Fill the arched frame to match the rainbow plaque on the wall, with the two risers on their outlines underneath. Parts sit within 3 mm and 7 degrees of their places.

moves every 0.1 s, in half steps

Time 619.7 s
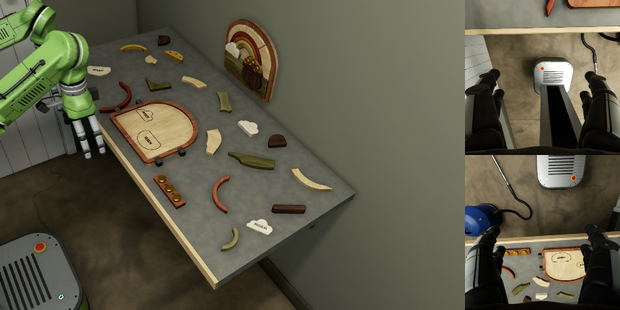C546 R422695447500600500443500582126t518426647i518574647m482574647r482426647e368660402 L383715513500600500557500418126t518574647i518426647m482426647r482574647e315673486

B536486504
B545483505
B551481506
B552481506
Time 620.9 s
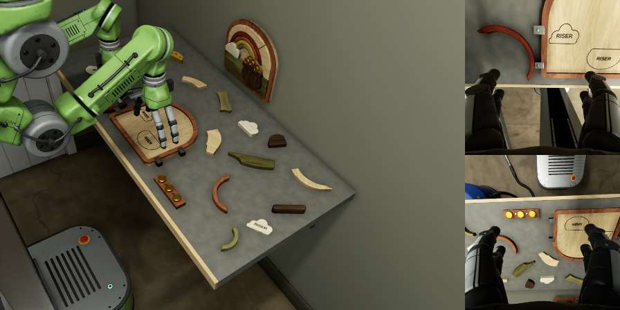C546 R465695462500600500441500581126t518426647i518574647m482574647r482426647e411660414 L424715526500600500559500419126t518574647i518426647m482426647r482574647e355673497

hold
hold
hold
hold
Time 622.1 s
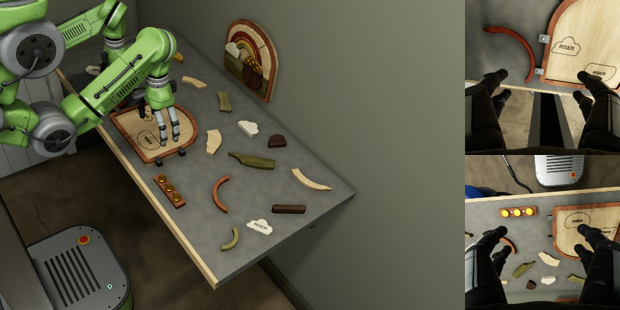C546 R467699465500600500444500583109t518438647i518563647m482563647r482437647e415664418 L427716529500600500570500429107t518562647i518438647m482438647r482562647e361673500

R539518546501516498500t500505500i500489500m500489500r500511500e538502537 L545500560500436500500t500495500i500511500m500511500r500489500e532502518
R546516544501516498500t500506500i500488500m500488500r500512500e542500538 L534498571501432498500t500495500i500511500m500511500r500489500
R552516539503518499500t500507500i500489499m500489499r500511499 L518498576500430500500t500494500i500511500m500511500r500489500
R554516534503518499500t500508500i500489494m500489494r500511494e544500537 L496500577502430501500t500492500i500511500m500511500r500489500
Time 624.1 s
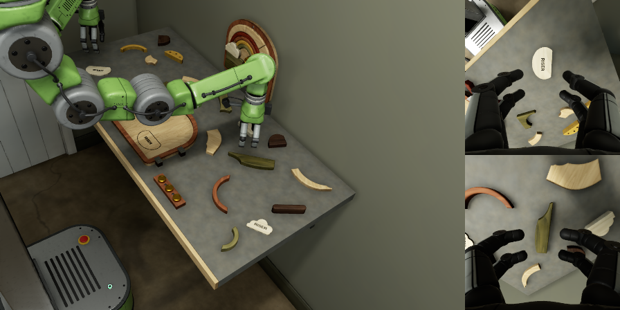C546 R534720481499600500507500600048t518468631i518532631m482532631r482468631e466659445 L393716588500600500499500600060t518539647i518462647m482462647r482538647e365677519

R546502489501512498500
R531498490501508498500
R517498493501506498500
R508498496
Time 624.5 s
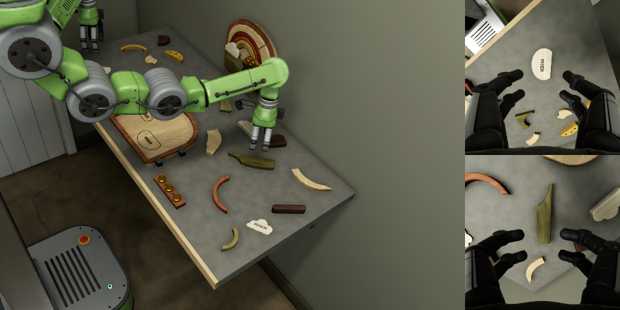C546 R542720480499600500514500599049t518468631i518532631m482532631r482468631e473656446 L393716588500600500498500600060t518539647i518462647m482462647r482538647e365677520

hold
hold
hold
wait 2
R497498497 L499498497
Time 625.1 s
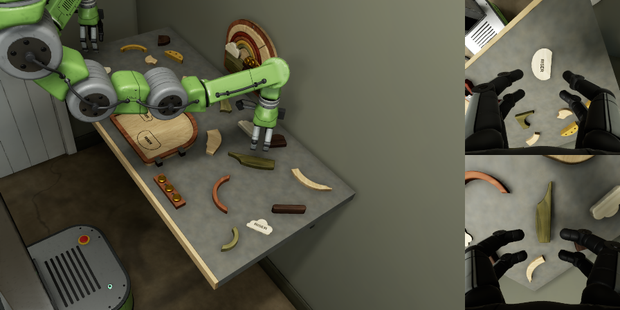C546 R543720480500600500515500599049t518468631i518532631m482532631r482468631e473655446 L393716588500600500498500600060t518539647i518462647m482462647r482538647e365677520

hold
R497498497
hold
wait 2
R498508499e502506501 L499508497
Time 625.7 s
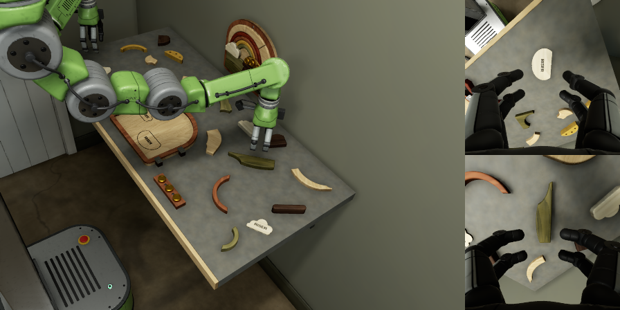C546 R542720480500600500515500599049t518468631i518532631m482532631r482468631e473656446 L393716588500600500498500600060t518539647i518462647m482462647r482538647e365677519

R498522499e502524501 L499524497e502526501
R497538497e502542501 L499540497e501544503
R499548497e502548501 L498550499e501552503
R498556499e504550501 L498554499e501554503
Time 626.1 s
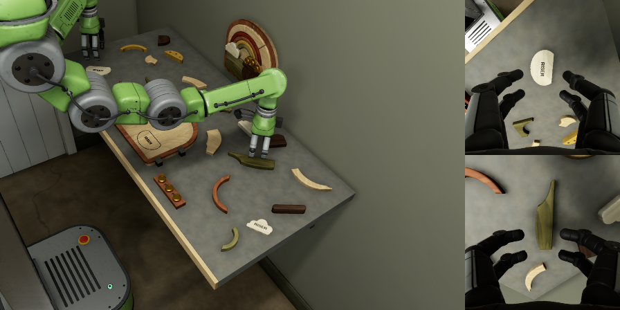C546 R542730479500600500515500599049t518468631i518532631m482532631r482468631e473664446 L393726588500600500498500600060t518539647i518462647m482462647r482538647e365685519

R498552499e504548501 L498552499e502550501
R498548499e502544501 L498548499e502548501
R499540497e502542501 L499540497e501544503
R497526497e502536501 L499526497e503534503
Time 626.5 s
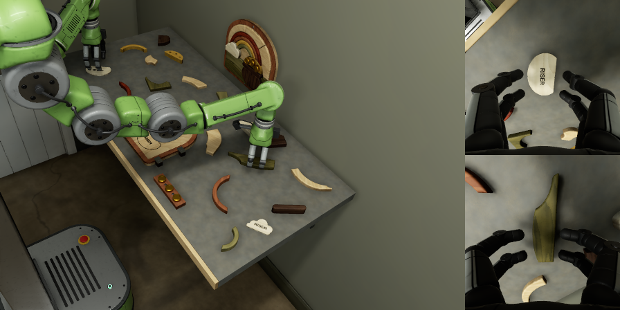C546 R542740480500600500515500599049t518468631i518532631m482532631r482468631e473674446 L393736588500600500498500600060t518539647i518462647m482462647r482538647e365696519

hold
hold
hold
hold
R498500499
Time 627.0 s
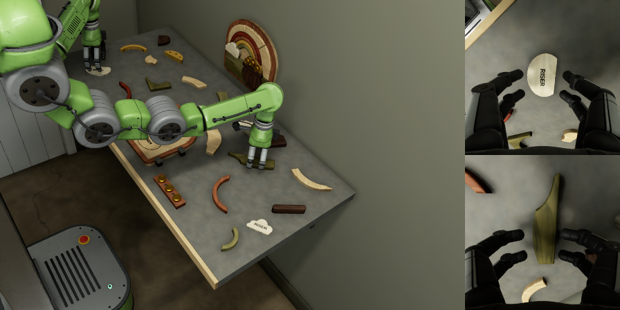C546 R542740479500600500515500599049t518468631i518532631m482532631r482468631e473676446 L393737588500600500498500600060t518539647i518462647m482462647r482538647e365697519

L499502497
L501506498
L501508496
L501508496
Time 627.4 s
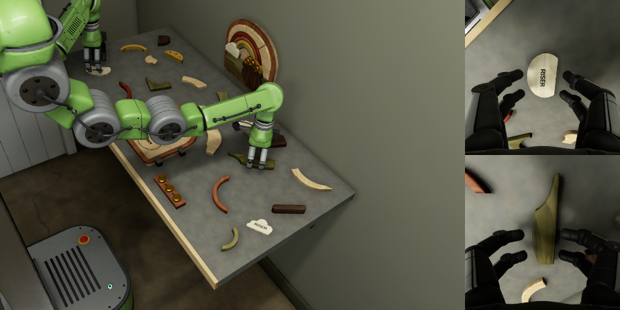C546 R542740480500600500515500599049t518468631i518532631m482532631r482468631e473676446 L393738587500600500498500600060t518539647i518462647m482462647r482538647e365698519

L501510496
L501510496
L499510497
L499510497
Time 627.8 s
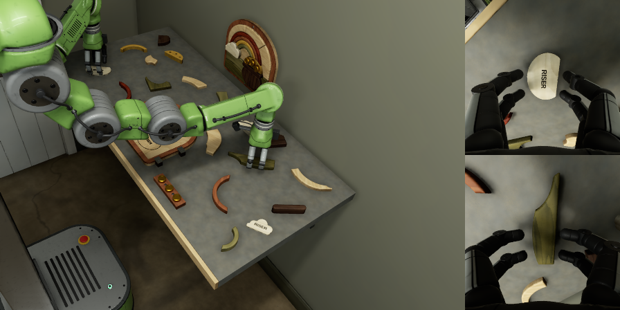C546 R542740480500600500515500599049t518468631i518532631m482532631r482468631e473676446 L394740587500600500498500600060t518539647i518462647m482462647r482538647e365699519

L499510497
L499510497
L498512499
L500510500
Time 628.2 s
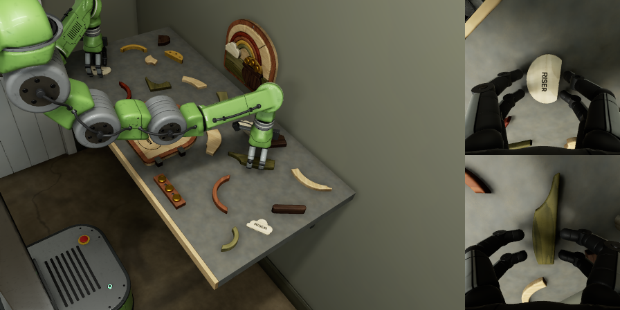C546 R542740480500600500515500599049t518468631i518532631m482532631r482468631e473676446 L394743587500600500498500600060t518539647i518462647m482462647r482538647e365700518

L498510499
L499510497
L499498497r500501500
hold
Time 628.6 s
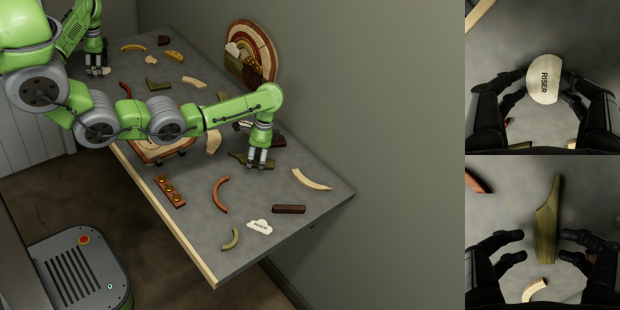C546 R542740479500600500515500599049t518468631i518532631m482532631r482468631e473676446 L394743587501600500498500600061t518539647i518462647m482462647r482538647e365701518

hold
hold
hold
hold
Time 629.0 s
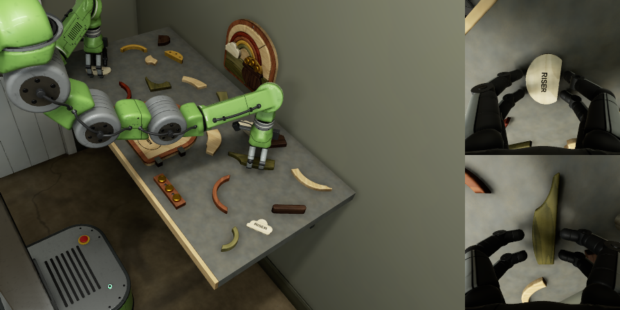C546 R542741480500600500515500599049t518468631i518532631m482532631r482468631e473676446 L394743587500600500498500600061t518539647i518462647m482462647r482538647e365701518

Lm500501500r500499500
Lt500496499i500506499m500506499r500494499
L498500499t500497500i500503500m500503500r500497500
Lt500495500i500505500m500505500r500495500
Lt500496500i500505500m500505500r500495500
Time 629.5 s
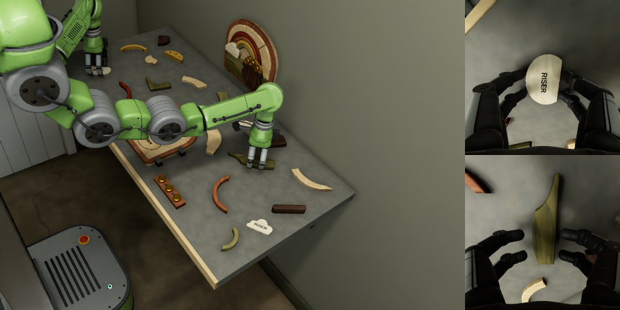C546 R542741480500600500515500599049t518468631i518532631m482532631r482468631e473676446 L394743587500600500498500600055t518536646i518465646m482465646r482535646e365701518

Lt500496500r500495500
Lt500495500i500505500m500505500r500495500
Lt500501500i500501500m500501500r500499500
Lt500497500i500506499m500506499r500494499
Lt500495499i500510498m500509498r500491498
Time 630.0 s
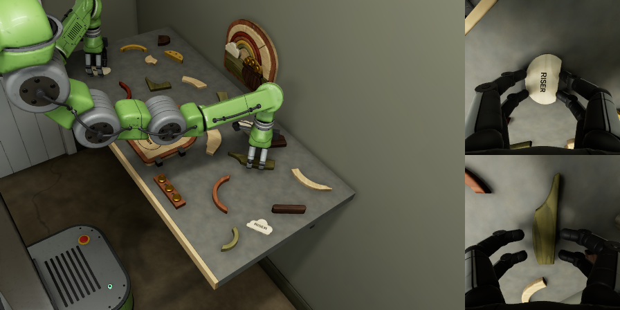C546 R542741480500600500515500599049t518468631i518532631m482532631r482468631e473676446 L394743587500600500498500600048t518532646i518468647m482470646r482531646e365701518

Li500509498
Lm500506499r500493499
Lt500495500i500508499m500508499r500492499
Lt500495499i500509498m500509498r500490498
Lt500495499i500511498m500511498r500489498
Lt500495499i500512497m500512497r500487497
L498502499
L498500499
L498492499
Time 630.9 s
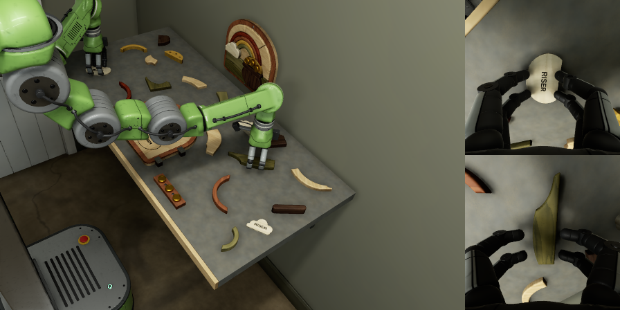C546 R542741479500600500515500599049t518468631i518532631m482532631r482468631e473676446 L394743587501600500498500600038t518526646i518472646m482473646r482528646e365700518

L498486499
L499478497
L501476496
L509478493500504500500
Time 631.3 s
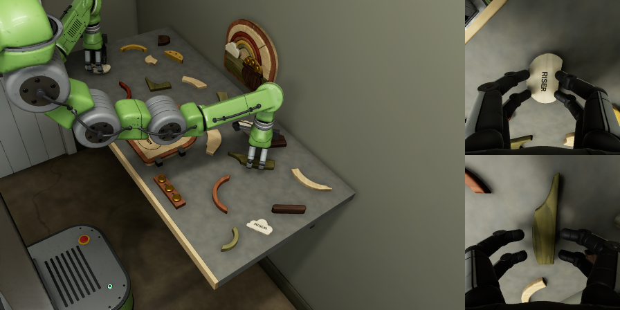C546 R542740480500600500515500599049t518468631i518532631m482532631r482468631e473676446 L394739587501600500498500600038t518527646i518473646m482474646r482528646e365699519

L522478485500508500500
L546472472500512500500
L566468457500518500500
L588478438500524500500
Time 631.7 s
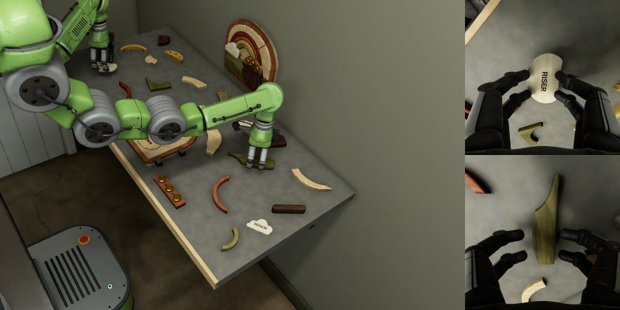C546 R542740480500600500515500599049t518468631i518532631m482532631r482468631e473676446 L403734581500600500507500600038t518527646i518473646m482474646r482528646e368696517

L600492421500530500500
L600498408500532500500
L593500403498530499500
L585500396498530499500
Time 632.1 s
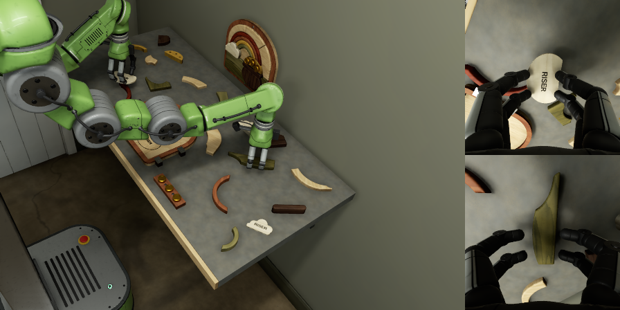C546 R542741479500600500515500599049t518468631i518532631m482532631r482468631e473676446 L425733563499600500529500596038t518527646i518473646m482474646r482528646e372696512

L579500390499532497500
L570498385499532497500
L563500380498532499500
L556500378498532499500
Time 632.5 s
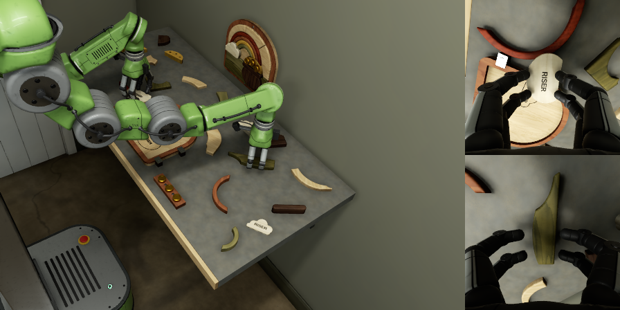C546 R542741480500600500515500599049t518468631i518532631m482532631r482468631e473676446 L439733541499600501548500588038t518527646i518473646m482474646r482528646e375696506

L549500373499532497500
L541500370497530497500
L534500372496530499500
L525504386498526499500
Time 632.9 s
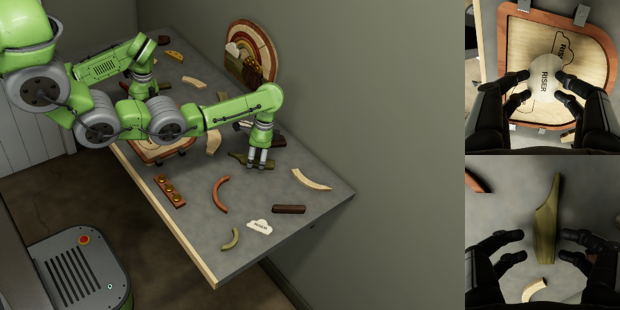C546 R542741479500600500515500599049t518468631i518532631m482532631r482468631e473676446 L450733511500600501569500572038t518527646i518473646m482474646r482528646e379696500

L517512409498522499500
L509520438498516499500
L505522461498510499500
L502512484
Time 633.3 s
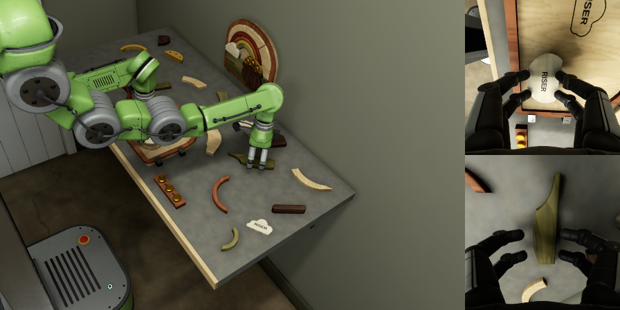C546 R542741479500600500515500599049t518468631i518532631m482532631r482468631e473676446 L453737496499600501578500563038t518527646i518473646m482474646r482528646e380699497

L498504495
hold
L497498501
hold
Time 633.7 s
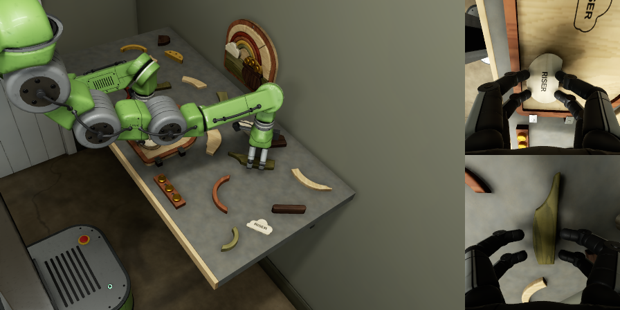C546 R542741479500600500515500599049t518468631i518532631m482532631r482468631e473676446 L453737495500600500578500563038t518527646i518473646m482474646r482528646e380699497

hold
L497498501
L497498503
Le487464502
Le487462502
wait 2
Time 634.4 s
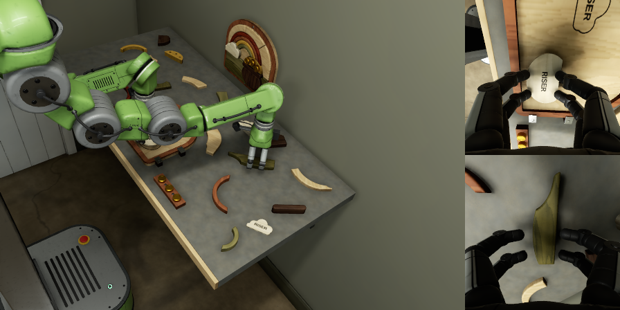C546 R542741479500600500515500599049t518468631i518532631m482532631r482468631e473676446 L453737495500600500578500563038t518527646i518473646m482474646r482528646e380699497

R497500501 L499500497t500493498i500514496m500514496r500484496
R497504503500502500500 Lt500492498i500515496m500515496
R496508505500504500500 L499502496
R497510503500504500500 L499504497r500483495
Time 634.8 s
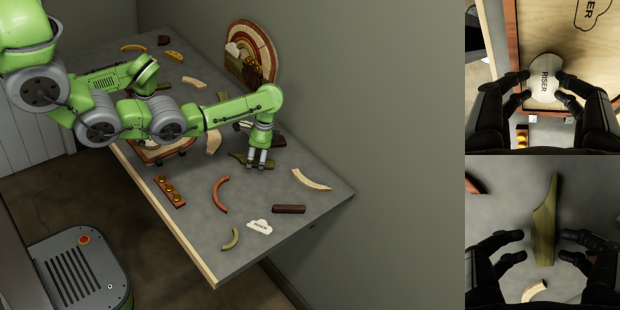C546 R542742480500600500516500599049t518468631i518532631m482532631r482468631e473676446 L454738495500600500578500563038t518527646i518473646m482474646r482529647e380699497

R497510501 L498506499
R497508501501502498500 L496506501e497498501
R497508501 L496506501e497498501
R497508501 L496506501e499500502
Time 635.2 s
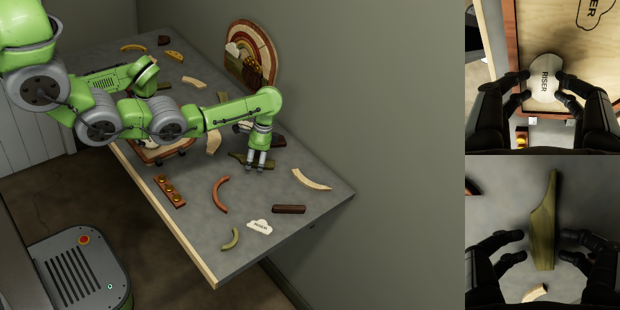C546 R542745480500600500518500598049t518468631i518532631m482532631r482468631e473677446 L454739495500600500578500563038t518527646i518473646m482474646r482529646e380699497

R497510501500500500500 L497506501e500502500
R497506501
R496504499 L498500499
hold
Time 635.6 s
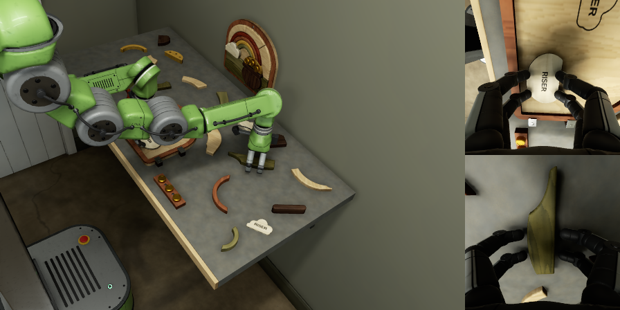C546 R543746481500600500518500598049t518468631i518532631m482532631r482468631e473677446 L454740495500600500578500563038t518527646i518473646m482474646r482529646e380699497

R496498499
Rt500504500i500496500m500496500r500504500
Rt500505500i500495500m500495500r500505500
hold
Rt500504500i500495500m500495500r500505500
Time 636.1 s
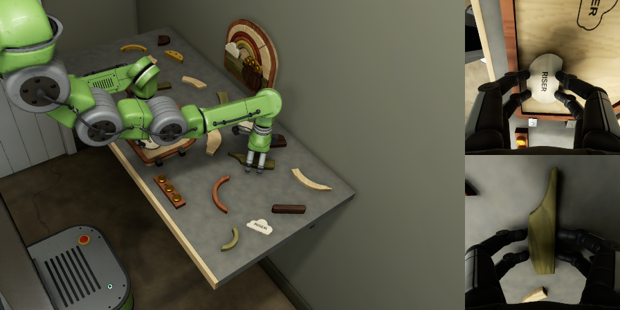C546 R542746481500600500518500598042t518471631i518529631m482529631r482471631e473677446 L454740495500600500578500563038t518527646i518473646m482474646r482529646e380699497

Rt500505500i500495500m500495500r500505500
Ri500495500m500499500r500501500
Rt500501498i500497498m500496498r500504498
Rt500503497i500492496m500492496r500508496
Rt500506496i500488494m500488494r500512494
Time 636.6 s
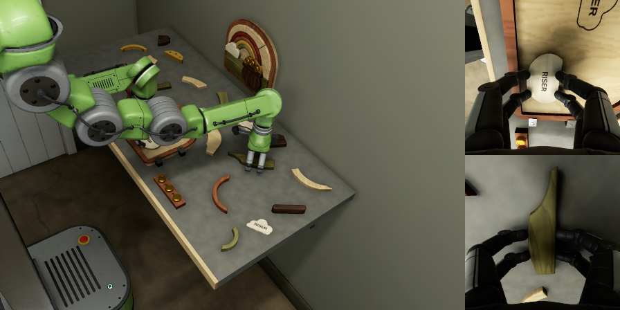C546 R542746480500600500518500598036t518474631i518526631m482527631r482474631e473677446 L454740495500600500578500563038t518527646i518473646m482474646r482529646e380699497

Ri500489495m500489495r500511495
Rt500506498i500490496m500489496r500511496
hold
Rm500490497
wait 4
R496496501
hold
hold
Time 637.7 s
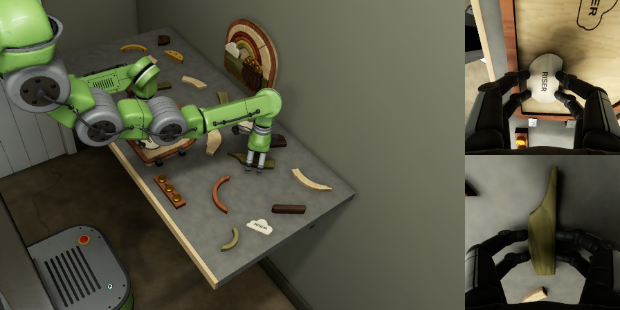C546 R542746481500600500518500598035t518474630i518525630m482526630r482474630e473677446 L454740495500600500578500563038t518527646i518473646m482474646r482529646e380699497

hold
Lt500494498i500511497m500511496r500487496
Lt500500499i500503499m500502499r500495498
Lt500505500i500495500m500494500r500503500
Lt500506501i500494501m500493501r500505501
Lt500506501i500493501m500492501r500506501
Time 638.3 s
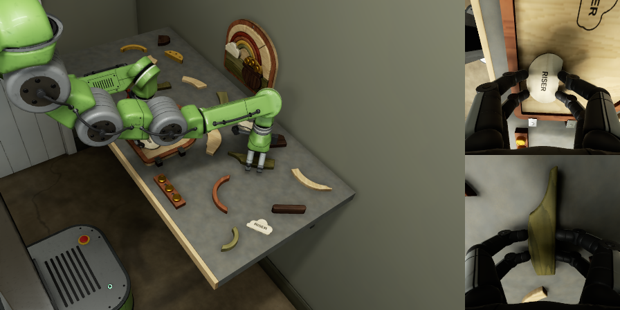C546 R542746481500600500518500598035t518474630i518525630m482526630r482474630e473677446 L454740495500600500578500563046t518531646i518469646m482469646r482531647e380699497

Li500496500m500496500r500503500
Lt500501500i500499500
Lt500501500i500499500m500499500r500501500
Lt500502500i500498500m500498500r500502500
L497496501
L497490501
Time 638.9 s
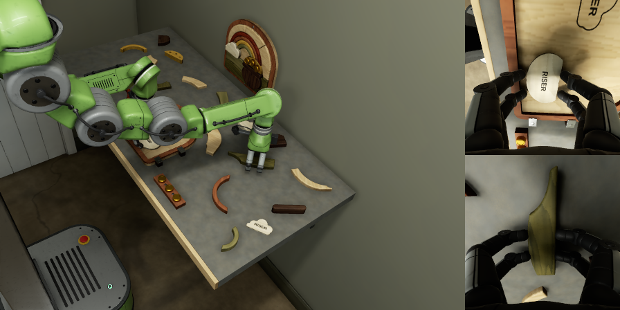C546 R542746481500600500518500598035t518474630i518525630m482526630r482474630e473677446 L454740495500600500578500563053t518535647i518466646m482466646r482534647e380699497

L498482499
L498472499
Re502500501 L496464499e504474501
L496470501
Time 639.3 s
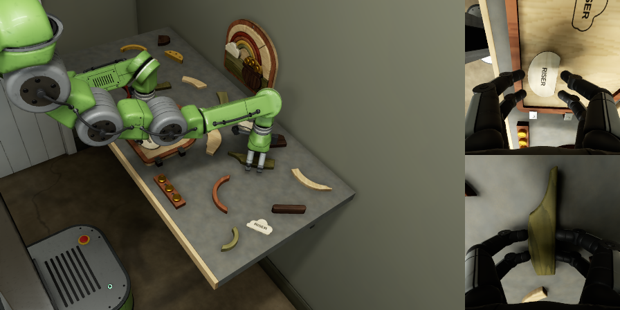C546 R542746481500600500518500598035t518474630i518525630m482526630r482474630e473677446 L454735495500600500578500563054t518535647i518465646m482465646r482535647e380696497

L497482501
L497492501
hold
hold
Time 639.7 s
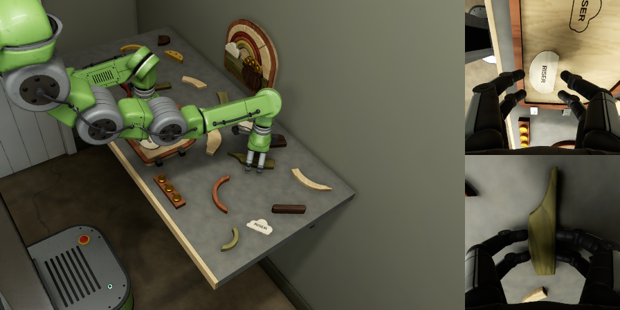C546 R542746481500600500518500598035t518474630i518525630m482526630r482474630e473677446 L454732495500600500578500563054t518535647i518465646m482465646r482535647e381694497

hold
Lt500501500i500499500m500499500r500501500
Lt500509502i500491502m500491502r500509502
Lt500520503i500478503m500477503r500523503
Lt500531501i500467501m500467501r500531501
Lt500527499i500470498m500470498r500531498
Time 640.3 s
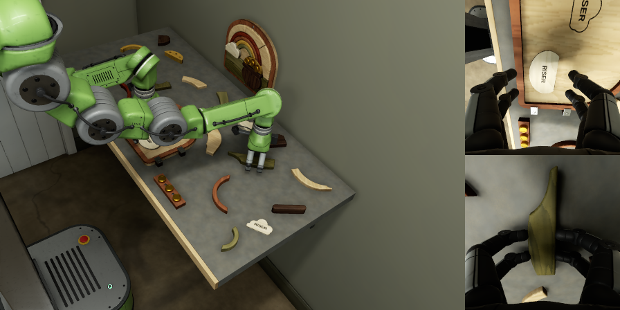C546 R542746481500600500518500598035t518474630i518525630m482526630r482474630e473677446 L454732495500600500578500563092t518554650i518446650m482445650r482554650e381694497

Lt500518498i500480497m500481497
Lt500511498i500491498
Lr500503499
Lt500503499
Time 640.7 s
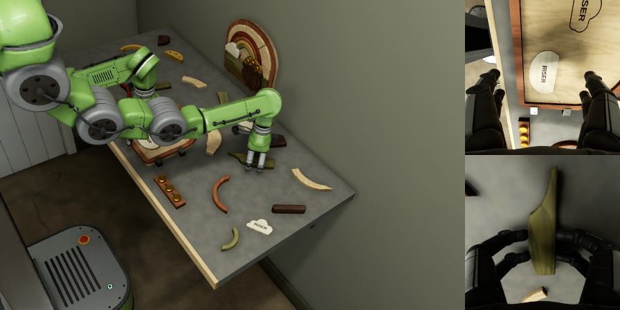C546 R542746481500600500518500598035t518474630i518525630m482526630r482474630e473677446 L454732495500600500578500563126t518575647i518426647m482427647r482574647e381694497

L497498501t500490500i500505500m500504500r500496500
L498500506500496500500t500487500i500510500m500510500r500490500
R497494501 L497500514500492500500t500488500i500511500m500511500r500489500
R497486501 L495500526501488498500t500492499i500510499m500510499r500490499
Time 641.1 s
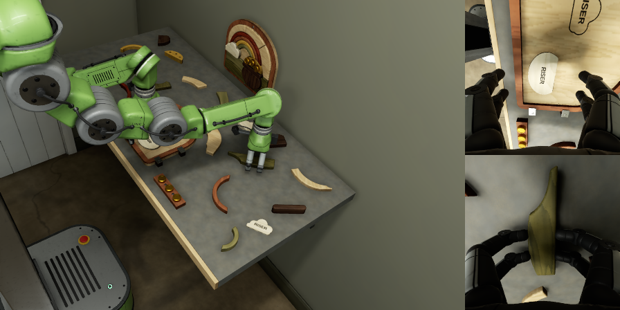C546 R542746481500600500518500598035t518474630i518525630m482526630r482474630e473677446 L454732496499600500576500565112t518563647i518435647m482435647r482565647e381694497

R498478499 L493498538501484498500t500494499i500510499m500510499r500490499
R496476499 L494500549500478500500t500495500i500511500m500511500r500489500
R491476501500498500500 L493500555500474500500t500495500i500512500m500512500r500488500
R483476505500492500500 L495500557500474500500t500494500i500512499m500512499r500488499
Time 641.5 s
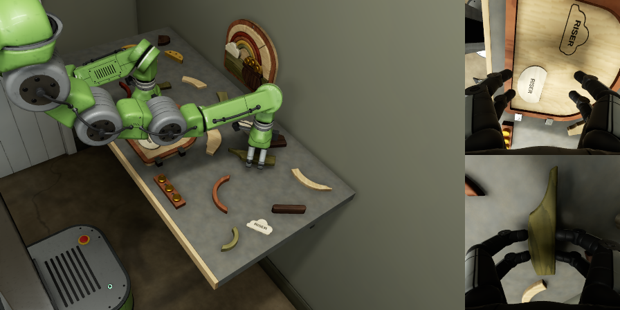C546 R542741481500600500517500598035t518474630i518525630m482526630r482474630e472677446 L453732506500600500565500576093t518556647i518447647m482448647r482552647e380695500

R467476510500480500500 L494500559500474500500t500493500i500512496m500512495r500488496
R442474514498464499500 L492500559500474500500t500492500i500512490m500512490r500488490
R416476521497448501500 L491498556502474501500t500492499i500514485m500513485r500486485
R392486530499434502500 L493498557503474499500t500492496i500511488m500511488r500489488
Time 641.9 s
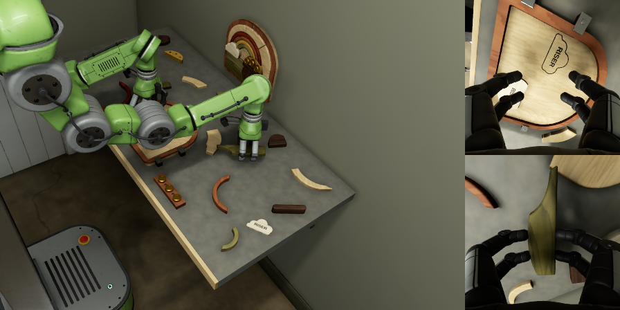C546 R531736484501600500492500600035t518474630i518525630m482526630r482474630e463681446 L452733519500600499549501587066t518547646i518464638m482464637r482536638e381695503

R375496535499424502500 L492500559501472498500t500491492i500503493m500503493r500497493
R370500537499418502500 L492500559500474500500t500491489i500503498m500503498r500497498
R370500537499416502500 L495500557502474501500t500488488m500502500
R370500537499418502500 L497500558502474501500t500491494i500502499m500502499r500498499
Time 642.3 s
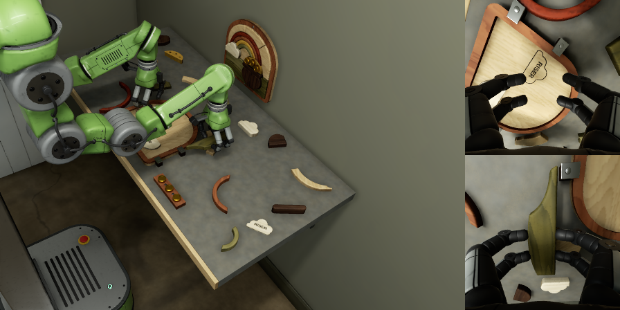C546 R504736492501600500438500578035t518474630i518525630m482526630r482474630e445687443 L451733531500600500530500595048t518534635i518470631m482470631r482530631e382695507

R371500535499418502500 L495500557500474500500t500498502i500506498m500506498r500494498
R371500535499418502500 L495498556501472498500t500504503i500501500m500501500r500499500
R371500535499418502500 L493498555503472499500t500500497
R368500536499418502500 L493498557502474501500t500497495
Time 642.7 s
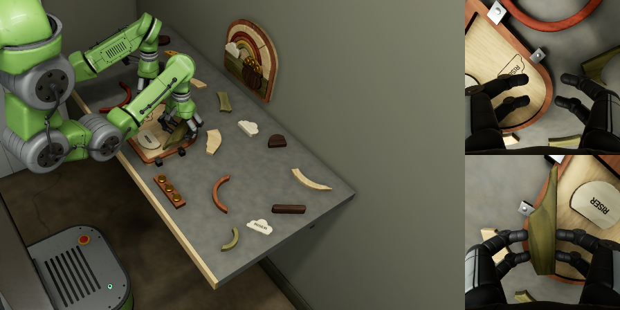C546 R480736498501600500407501536035t518474630i518525630m482526630r482474630e431689439 L450733542500600499513501599044t518533636i518473630m482473630r482527630e385695512

R368500536499418502500 L495500557500474500500t500495495
R371500535499418502500 L495500556500474500500t500500499i500503499m500503499r500497499
R378504533499422502500 L495498556503474499500t500498500i500500499m500499500r500500499
R395508529501432503500 L495498557503474499500t500499500i500499500r500501500
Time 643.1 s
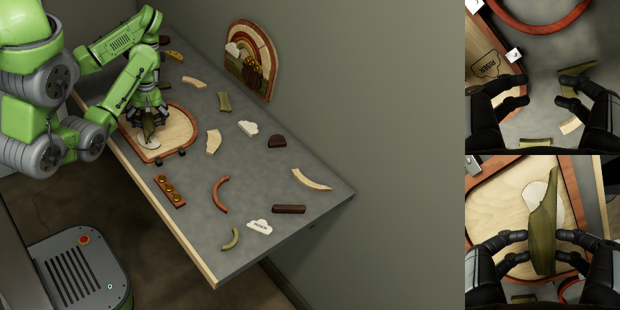C546 R450736507501600500405501470035t518474630i518525630m482526630r482474630e422689437 L449733557500600500491500600040t518529631i518473630m482474630r482527630e388694517

R416514523501446503500 L495500557502474501500i500499501m500499501r500501501
R442522514501464503500 L495500556500474500500
R466522507499478502500 L497498552500474500500
R486512504 L495498545502478501500
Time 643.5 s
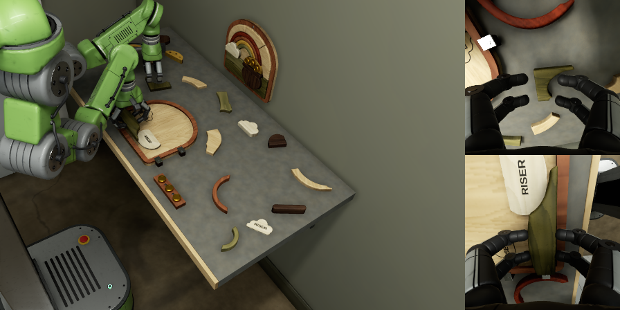C546 R436740511500600500418500443035t518474630i518525630m482526630r482474630e419690437 L449733569500600499471501596040t518528631i518472631m482472631r482528631e390693524

R496502501502498501500 L496500535503482499500
R499500497 L498506523503488499500
L498510512500494500500
L497506503500498500500
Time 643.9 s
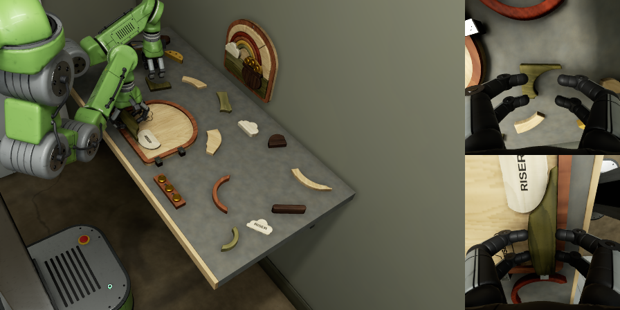C546 R436741511500600500418500442035t518474630i518525630m482526630r482474630e419690437 L448735575500600500462500593040t518528631i518472631m482472631r482528631e391693527

hold
hold
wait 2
R501498496 L499498496
R501500496 L500498494
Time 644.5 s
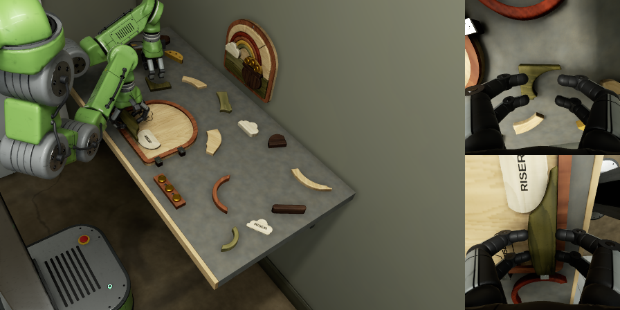C546 R436741511500600500418500442035t518474630i518525630m482526630r482474630e419690437 L448735575500600500462500592040t518528631i518472631m482472631r482528631e391693527

hold
hold
Rt500506497i500491497
hold
